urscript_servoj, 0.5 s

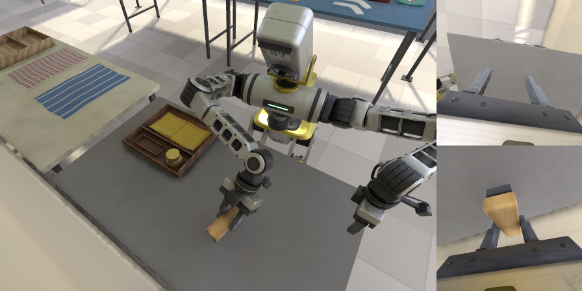R joints 118 1 -111 78 -93 79 -85, 553 5 105, 54 -19 -82, 34 94 0, 42. L joints 141 62 -125 103 -66 96 113, 400 330 132, 0 0 -100, 98 -21 0, 73. Torso joints 235. Base. Camera 800 138 771, -56 -33 -76, -46 89 -4
servoj([2.0643, 0.0255, -1.9424, 1.3561, -1.6267, 1.3743, -1.4920]) # right
rq_move(159) # right
servoj([2.4621, 1.0812, -2.1890, 1.7908, -1.1552, 1.6840, 1.9666]) # left
rq_move(86) # left
set_torso([0.235])
set_base([0.000, 0.000, 0.0000])

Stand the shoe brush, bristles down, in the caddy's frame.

servoj([2.1803, 0.2838, -2.0307, 1.6797, -1.5749, 1.5083, -1.1623]) # right
rq_move(253) # right
set_base([0.000, 0.000, -0.0003])
